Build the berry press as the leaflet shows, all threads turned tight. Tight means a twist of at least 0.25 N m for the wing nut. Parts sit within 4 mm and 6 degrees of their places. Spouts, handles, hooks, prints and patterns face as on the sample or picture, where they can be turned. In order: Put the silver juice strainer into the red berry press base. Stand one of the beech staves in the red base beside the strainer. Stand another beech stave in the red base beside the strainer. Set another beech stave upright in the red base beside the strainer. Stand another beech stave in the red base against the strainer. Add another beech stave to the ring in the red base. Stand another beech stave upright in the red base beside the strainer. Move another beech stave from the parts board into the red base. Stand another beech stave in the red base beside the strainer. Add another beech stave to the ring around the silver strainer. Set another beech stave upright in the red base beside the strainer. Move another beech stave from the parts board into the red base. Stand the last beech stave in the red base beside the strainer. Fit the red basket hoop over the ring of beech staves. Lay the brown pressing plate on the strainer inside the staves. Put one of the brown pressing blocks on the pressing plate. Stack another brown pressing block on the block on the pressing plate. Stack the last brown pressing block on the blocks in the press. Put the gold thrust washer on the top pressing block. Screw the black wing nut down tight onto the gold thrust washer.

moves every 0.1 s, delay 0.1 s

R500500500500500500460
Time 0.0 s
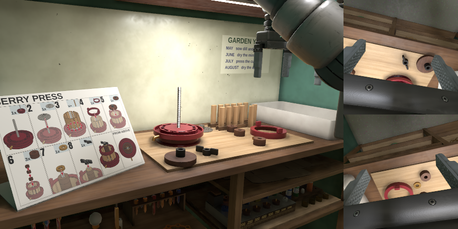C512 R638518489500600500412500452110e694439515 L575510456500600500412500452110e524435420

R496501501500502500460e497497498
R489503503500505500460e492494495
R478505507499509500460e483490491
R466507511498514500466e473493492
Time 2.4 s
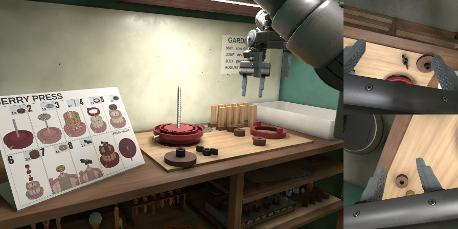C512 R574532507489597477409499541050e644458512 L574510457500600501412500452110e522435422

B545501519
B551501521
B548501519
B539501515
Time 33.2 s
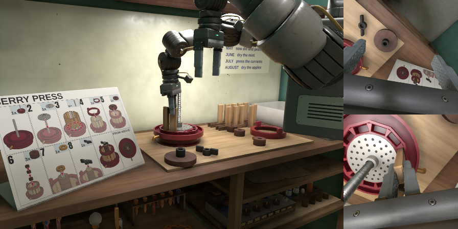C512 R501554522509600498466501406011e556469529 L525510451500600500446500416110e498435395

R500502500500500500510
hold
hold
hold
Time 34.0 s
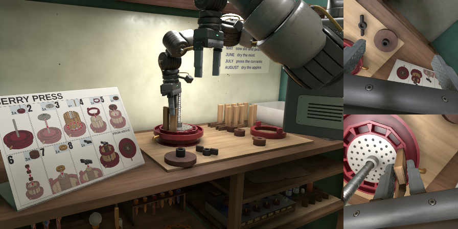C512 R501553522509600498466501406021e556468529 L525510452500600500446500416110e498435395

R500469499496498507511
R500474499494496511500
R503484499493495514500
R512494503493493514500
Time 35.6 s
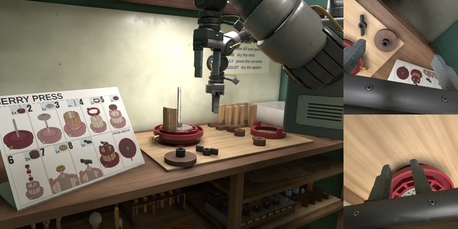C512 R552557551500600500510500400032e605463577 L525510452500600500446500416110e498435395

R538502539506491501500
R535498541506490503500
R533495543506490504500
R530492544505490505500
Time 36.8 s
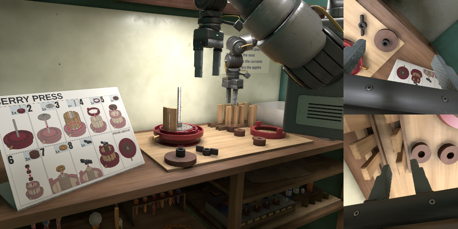C512 R575554595505600505551502414032e628464583 L525510452500600500446500416110e498435395

hold
hold
hold
R497507499
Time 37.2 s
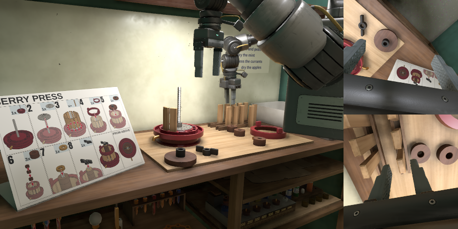C512 R575554595507600505552500414032e627464583 L525510452500600500446500416110e498435395

R496514499
R498520499
R499522499
R500518500
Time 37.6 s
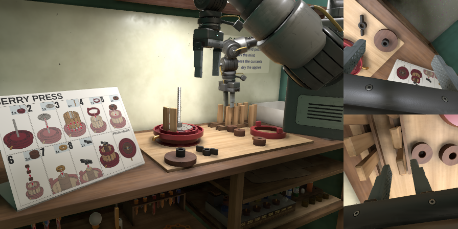C512 R574559594507600505552500414032e625467584 L525510451500600500446500416110e498435395

R499510500
hold
hold
R500500500500500500468
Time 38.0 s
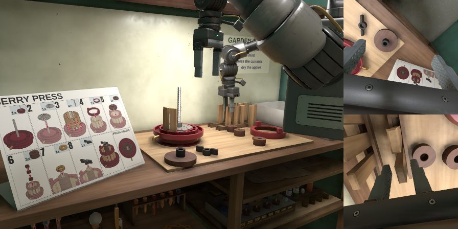C512 R573564594507600505552500414032e624470585 L525510452500600500446500416110e498435395

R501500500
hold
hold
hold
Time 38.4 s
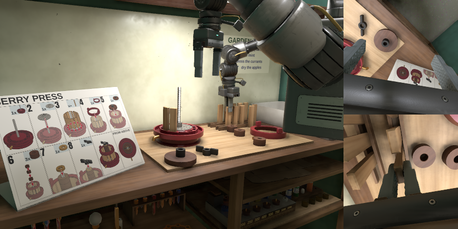C512 R574564594507600505552500414011e624470585 L525510452500600500446500416110e498435395

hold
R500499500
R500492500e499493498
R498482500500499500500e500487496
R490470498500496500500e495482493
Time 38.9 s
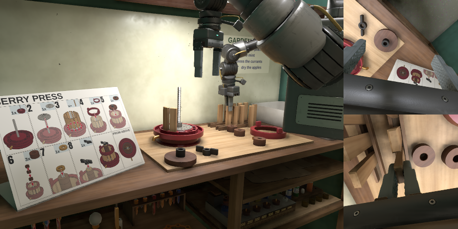C512 R574562595507600505552500414012e624469584 L525510452500600500446500416110e498435395

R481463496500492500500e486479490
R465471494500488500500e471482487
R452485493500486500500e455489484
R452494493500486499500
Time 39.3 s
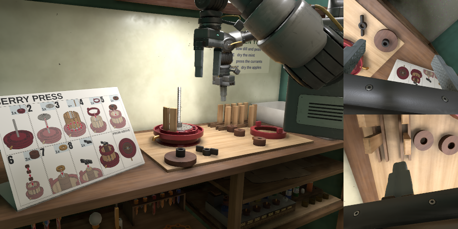C512 R563549592506600505563500422000e618461580 L525510451500600500446500416110e498435395

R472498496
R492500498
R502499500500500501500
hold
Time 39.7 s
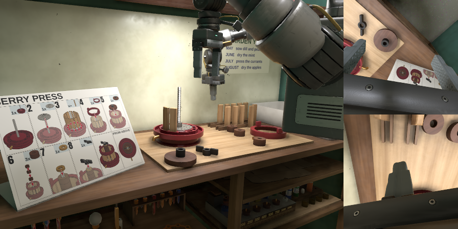C512 R552548591507600506570500429000e605460576 L525510451500600500446500416110e498435395

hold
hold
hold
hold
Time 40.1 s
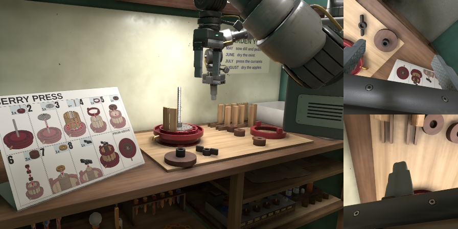C512 R553548591506600506570500429000e606460576 L525510451500600500446500416110e498435395

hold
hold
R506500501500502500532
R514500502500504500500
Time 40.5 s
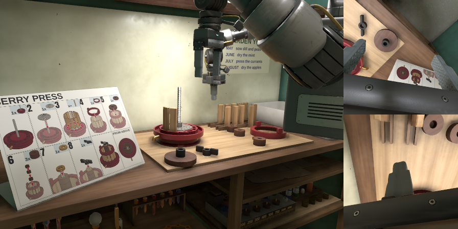C512 R554548591506600506569500428003e607460576 L525510451500600500446500416110e498435395

R526501504500508500500
R536503506500512500500
R539507507500515500500
R534511506500514500500
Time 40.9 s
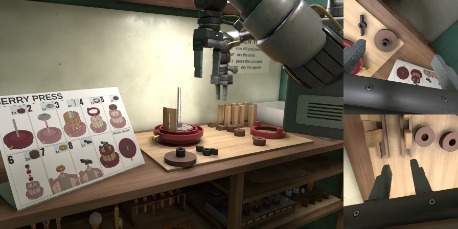C512 R567550593507600505557500418032e620461581 L525510452500600500446500416110e498435395

R522512503500510500500
R510511501500507500500
R502507500
R500502500
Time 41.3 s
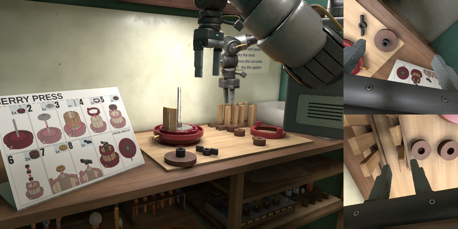C512 R573554594507600504547500412032e625464583 L525510452500600500446500416110e498435395

hold
hold
R499506499500501499500
R498514497500503499500
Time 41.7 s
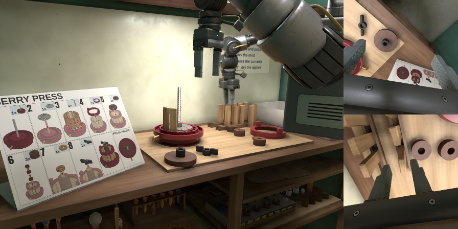C512 R573554594507600504547500412032e625465583 L525510451500600500446500416110e498435395

R498520497
R498522499500501500500e494509502
R499517500
R500509500
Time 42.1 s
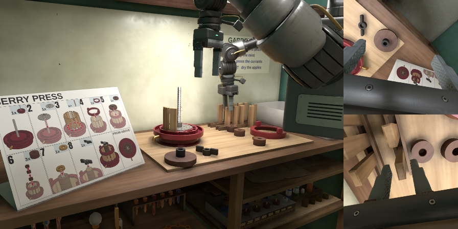C512 R572563594508600504545500410032e622469584 L525510452500600500446500416110e498435395

R501504499
hold
hold
R500500500500500500468
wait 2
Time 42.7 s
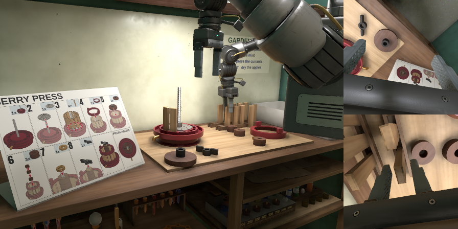C512 R573564593508600504545500410032e622470584 L525510452500600500446500416110e498435395

hold
hold
hold
R500498500
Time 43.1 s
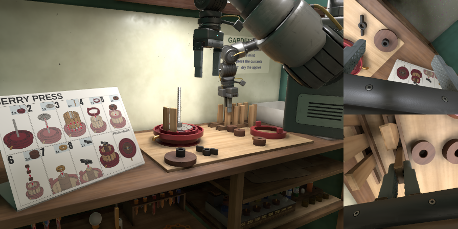C512 R573564593508600504545500410011e622470584 L525510452500600500446500416110e498435395

R500491500
R498482500
R491471499500496500500
R480464497500492500500
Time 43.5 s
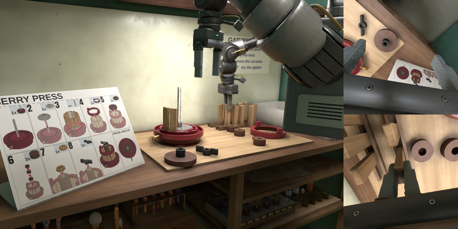C512 R572559594508600504545500411011e623468584 L525510452500600500446500416110e498435395

R465471494500488500500
R452484492500484500500e456487482
R446493492500483500500e448491478
R445495492500483500500e449497477
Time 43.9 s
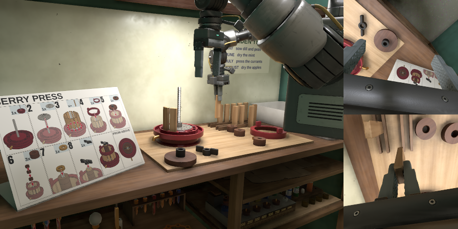C512 R556549591507600505562500422011e611461578 L525510451500600500446500416110e498435395

R446495492501483500500e449501474
R446495491501483501500
R446495490500483501500
R447495487500483500500
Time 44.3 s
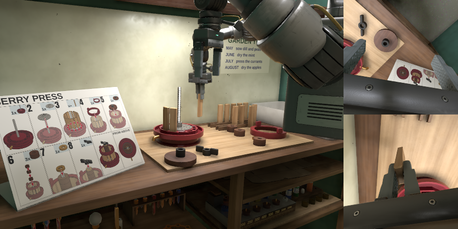C512 R532547587506600507580500440011e589461567 L525510452500600500446500416110e498435395

R451495478501482500500
R457495468501482501500
R465494459500482501500
R471494456500483500500
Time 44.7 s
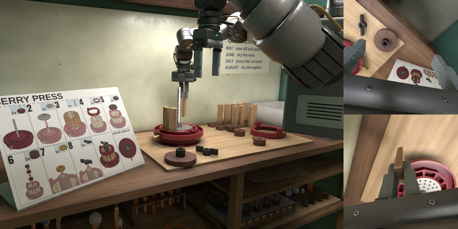C512 R512545576504600509593500463011e570464551 L525510452500600500446500416110e498435395

R472495454500483500500
R471495453500483500500
R472495453500483500500
R472496453500483501500
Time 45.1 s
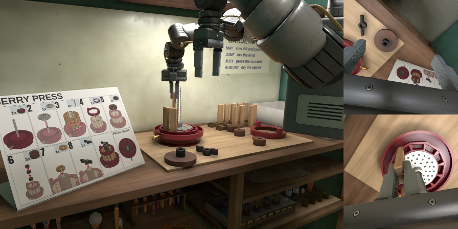C512 R500542555501600509599500488011e562463538 L525510452500600500446500416110e498435395

R474501457499483501500
R478506463499484500500
R485512476500487500500
R493514489500491500500e494513495
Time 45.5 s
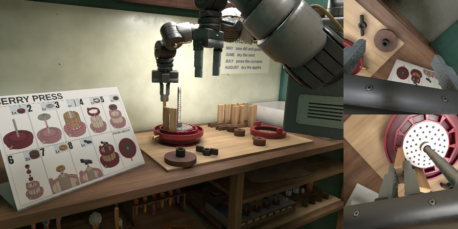C512 R490544538499600509599500513011e555465524 L525510451500600500446500416110e498435395

R498509497e497510501
Re499504501
hold
hold
